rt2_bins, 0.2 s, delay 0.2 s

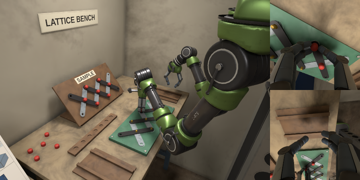R 374 -376 95, -1 0 -100, -100 -1 1, 35, tips 0 -26 145, 12 25 146, -12 26 147. L 460 -94 28, -4 7 -100, 36 -93 -8, 17, tips 0 18 145, 12 -18 146, -12 -14 145. Base. Camera 119 702 613, 39 -79 -47, -88 -46 5

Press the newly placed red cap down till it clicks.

0 128 128 128 128 128 128 185 128 128 128 128 128 128 128 128 128 129 128 135 122 126 128 224 128 125 129 128 132 128 128 132 128 128 128 128
